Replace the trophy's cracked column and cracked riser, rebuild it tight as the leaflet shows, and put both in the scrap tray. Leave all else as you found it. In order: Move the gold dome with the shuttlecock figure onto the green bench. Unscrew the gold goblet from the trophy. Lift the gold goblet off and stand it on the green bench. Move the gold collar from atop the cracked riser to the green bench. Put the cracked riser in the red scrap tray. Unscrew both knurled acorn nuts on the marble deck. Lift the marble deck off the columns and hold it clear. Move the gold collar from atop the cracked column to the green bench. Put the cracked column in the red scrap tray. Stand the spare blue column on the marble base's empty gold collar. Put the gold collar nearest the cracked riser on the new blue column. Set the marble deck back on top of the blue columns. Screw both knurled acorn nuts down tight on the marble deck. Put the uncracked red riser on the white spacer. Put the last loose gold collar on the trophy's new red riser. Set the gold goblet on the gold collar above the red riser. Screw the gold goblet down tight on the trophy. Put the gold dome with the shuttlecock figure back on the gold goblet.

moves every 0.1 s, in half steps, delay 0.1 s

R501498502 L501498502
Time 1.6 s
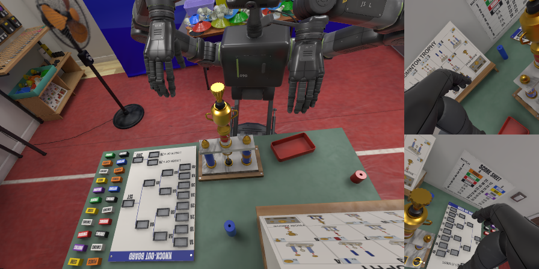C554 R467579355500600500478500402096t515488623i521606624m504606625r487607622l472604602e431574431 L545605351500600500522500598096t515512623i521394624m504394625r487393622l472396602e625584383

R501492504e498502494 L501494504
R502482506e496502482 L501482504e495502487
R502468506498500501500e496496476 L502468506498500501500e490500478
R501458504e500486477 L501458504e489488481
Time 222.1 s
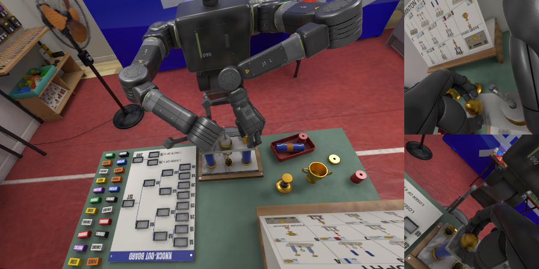C554 R475644343500600501482499598030t515524624i524570625m507570625r490540566l479539560e429590371 L513644342500600499450501586031t515476624i524430626m506431625r490460566l479461560e574572378

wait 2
R500498502
hold
R500498502
hold
Rt500501500i500499500m500499500 Li499503500m501501500
R500498502500502500500t500505500i500495500m500495500 L498498502500502500500t500495500i499507500m501505500
R500498502500506500500 L498498502500506500500
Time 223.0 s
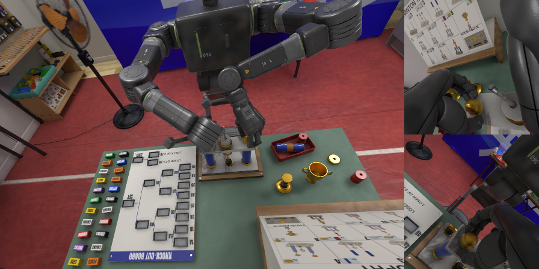C554 R475644342500600500483500598027t516526624i524568625m507568625r490540566l479539560e430590371 L513644342500600500450500587028t515475624i524433626m507432625r490460566l479461560e574572378

R500498502500514500500t499504500i500495500m500495500e494496503 L500498502500514500500i500507500m500505500
R498498502500524500500t499500500i499499500m499500500 L500498502500522500500t500499500i500503499m500501499
R498498502498538500500t501507498i499496499m500497499r500500499l500500499 L500498502500538500500t501492498i499506498m499504498r500500499l500500499
R500498502498554498500t502515496i499493498m500494498r500500497l500500497 L500498504500554500500t501484496i499508497m499506497r500500497l501500497e549498521
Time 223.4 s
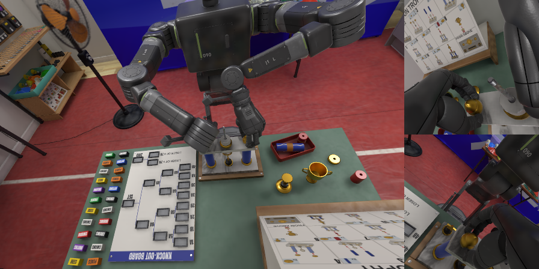C554 R475644342500600500505500600022t514528624i524566626m506565625r490540565l479539559e426590371 L513645342500600500471500596022t516473624i524436626m506436625r490460565l479461559e579573380

R500498502500574498500t503519494i499490497m500492496l501500497e443502510 L500498504500576500500t501481494i499510497m500508497
R498498502500592500500t503514496i499492497m499494497r500500497 L498498502500592500500r500500497l501499497
R498498504500598500500t503512497i498493498m499495498r500500497l501501497e414498524 L500496502500596502500i498511497m500508498r500500497l501500497e573514540
R498496504500594498500t503514496i498492498m500494498 L500496502500594502500m500508497l500500498e559502538
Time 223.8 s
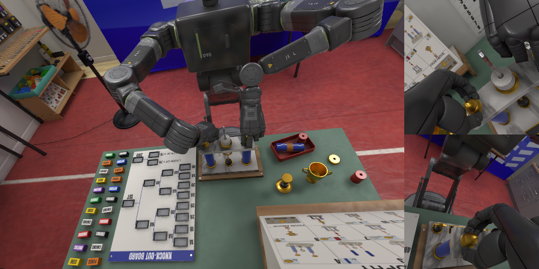C554 R475644342499600500566501575021t515529624i524565625m506564624r490540561l479539555e411590374 L513645342500600501535499594020t516472624i524436626m506436625r490460561l479461555e593574387

R498496504500586498500t503517495m500494498r500500497l500500498 L500498502498588500500t500483495r500500497l500500498e535494528
R500496504500576498500i499491498r500500497l500500498 L500498502498576500500
R500498504500568498500m500493498l500500498 L500496502500568502500t500482495r500499497l500499498
R500498504500566498500r500501498l500501498 L500496502500566502500
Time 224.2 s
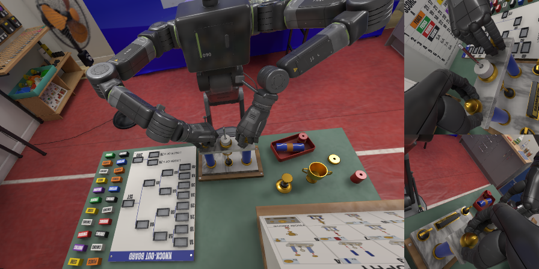C554 R475644342500600500593500536021t514529624i524565625m506564625r490540559l479540553e397588381 L513645342501600500575499566020t515472624i524437626m506436625r490460559l479460553e599574391

R500496502500566500500e459472529 L500496502498568502500e511564493
R500496504500568500500 L500496502498568500500r499499499l500499498e509590487
R500498504498568500500t504518495i498491497r499501499l500501499 L502496502500568500500e494590481
R502498504498564498500 L500498502500568500500
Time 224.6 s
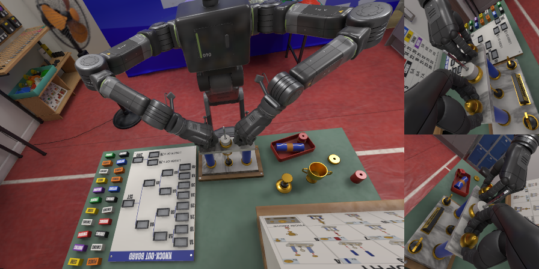C554 R475644342500600500599500486020t514529624i524565625m507564625r490541557l479541552e389581387 L512645343500600500598500522020t515472624i524437626m506437625r490459557l478459551e600590389

R500496504500564500500e504430518 L500498502500566500500m500507498r500498499
R500496504500562500500r500501499 L500498502498564500500
R502498502500558500500 L500498502498560500500
R502498504500556500500 L500498500500556498500
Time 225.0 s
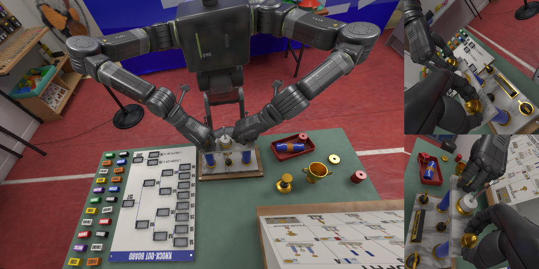C554 R475645342501600500583500444021t514529624i524565625m507564625r490542556l478541551e391566391 L513645343499600500597501476021t516472624i524437626m507436625r490457556l478459551e594596384

R502498504500554502500e522472498 L500498500500554498500
R502498504500556502500e503516490 L500498500500556498500
R502498502500570502500t506518495r500501499l500501500e500546478 L500498500500570498500
R502498502498586502500 L500498502498588498500e420492465
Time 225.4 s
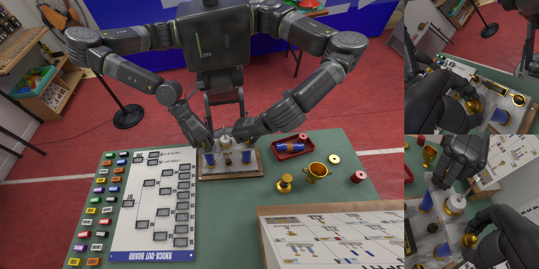C554 R475645343500600501551501414020t514529624i524565625m506564625r490542556l478542551e393566389 L513645343499600500578501437020t516472624i524437626m507436625r490457556l478459551e583597378

R502498502498598500500e556512462 L500498502498598498500
R504498502498604500500 L500498502498604498500e402486467
R504498502500604502500e590496460 L500498502500606496500e405472476
R502496500500602504500 L500498500498602496500t498482494e414452485
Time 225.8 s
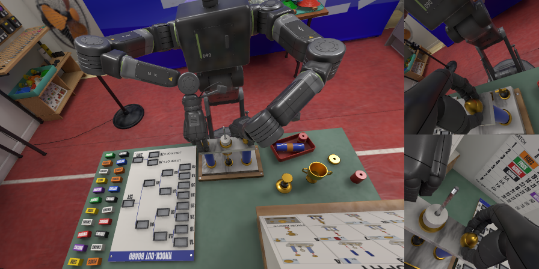C554 R475644343501600501471501404021t515529624i524566625m506564625r490543556l478542551e407567382 L513644343499600500506500400021t516472624i524437626m507436625r490457556l478459551e565594372

R504498500498570504500 L500498500500570496500
R502498500498530502500 L500498502500530496500
R502496500
L500498502498502498500
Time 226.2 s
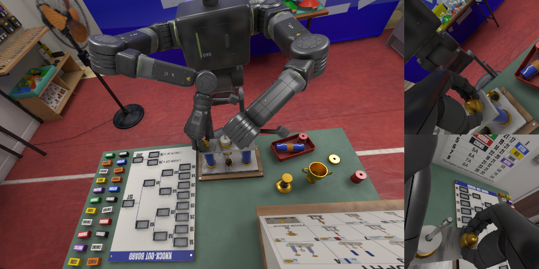C554 R475644343501600500451500413021t515529624i524565625m506564625r490543556l478542551e415567378 L513645343499600501484501401020t516472624i524437626m507436625r490457556l478459551e558590371

hold
Rt504515496i499492498m499494498 Lt499485496i498509497m500507498
R502498500500498502500t502506498i499497499m500498499 L500498502498498498500t499494499i499504499m500503499
R500498500500492502500t500499500i500501500m501500500 L500498502498492498500t500501500i500499500m500499500
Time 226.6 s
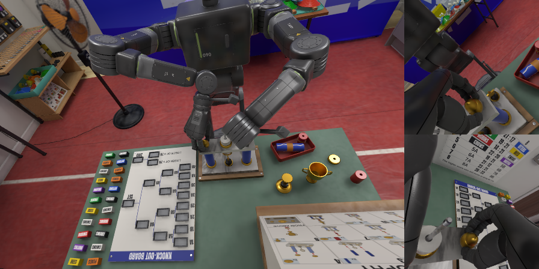C554 R475644343500600500451500413021t515529624i524566625m506564625r490543556l478542551e415567378 L513645343499600501484500401021t516472624i524436626m507436626r490457556l478459551e559590371

R500498500500484500500t500499500i500501500m501501500 L500498500498484498500t500501500i500499500
R500496502498476500500t500499500i500502500m500502500 L500498500500476498500t500501500i500498500m500498500
R500498502498460500500t500498500i500502500m500503500 L500498502500460498500t500502500i500498500m500498500e523500504
R500498502500444502500t500497500i500503500m500503500 L500498502500444498500t500504500i500497500m500496500
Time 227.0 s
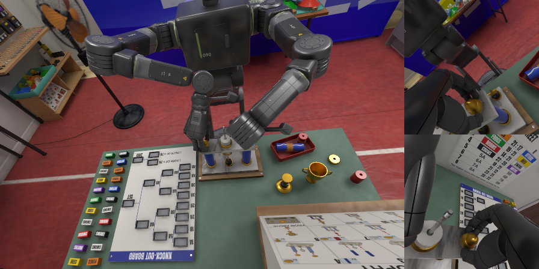C554 R475644343500600500469500405026t515526624i524568625m507567625r490543556l478542551e410567380 L512645342500600500503500400026t515474624i524433626m507433626r490457556l478459551e562590372

R500498502500424500500i500501500m500503500 L502498502498424498500i500497500e560500513
R500498502500408500500r500499501l500499501e420510537 L502500504498408500500t500501500i500496500r500501502l500501501
R498496502500404500500r500499502l500500503 L502498504500404502500r500500503l501502503
R500496502500410500500r500498506l501498505e445504532 L502496504500410502500i499497500r500500503e580494531
